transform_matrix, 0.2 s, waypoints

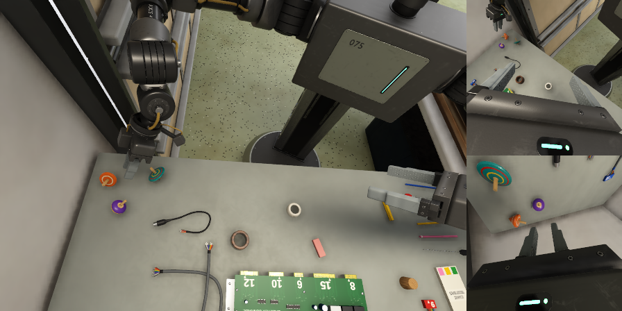R 641 -457 163, 61 -17 -77, 64 68 35, 28. L 478 73 338, -17 -77 -61, -80 47 -37, 110. Camera 749 -168 724, -43 -11 -90, -42 90 9
right matrix: -0.467 0.638 0.612 0.641 0.708 0.685 -0.174 -0.457 -0.530 0.352 -0.772 0.163; gripper: 0.028
left matrix: -0.575 -0.800 -0.171 0.478 -0.427 0.472 -0.771 0.073 0.698 -0.371 -0.613 0.338; gripper: 0.110

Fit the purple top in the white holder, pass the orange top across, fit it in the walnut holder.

right matrix: -0.457 0.752 0.475 0.673 0.786 0.592 -0.180 -0.458 -0.416 0.291 -0.862 0.122
left matrix: -0.575 -0.800 -0.171 0.478 -0.427 0.472 -0.771 0.072 0.698 -0.371 -0.613 0.338
